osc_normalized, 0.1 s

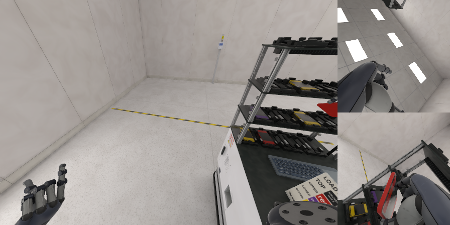R 242 -790 447, 45 -12 -89, 87 27 40, 47, tips 16 6 125, 15 91 125, 7 45 62, -10 43 56, -22 42 50. L 406 243 351, 83 11 55, 14 91 -39, 72, tips 15 12 123, 15 -106 123, 6 -44 74, -10 -41 66, -22 -39 59. Base. Head -20 34. Camera 134 -30 680, 77 -28 -57, -34 -94 0

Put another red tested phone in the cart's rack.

[0.000, 0.000, 0.000, 0.000, 0.000, 0.000, 0.35, 0.000, 0.000, 0.000, 0.000, 0.000, 0.000, 0.000, 0.000, 0.000, 0.000, 0.000, 0.000, 0.000, 0.000, 0.000, 0.000, 0.000, 0.000, 0.000, 0.000, 0.000, -0.49, 0.000, 0.000, 0.000, 0.000, 0.000, 0.000, 0.000, 0.000, 0.000, 0.000, 0.000, 0.000, 0.000, 0.000, 0.000, 0.168, -0.003, -0.062, 0.000, 0.000]
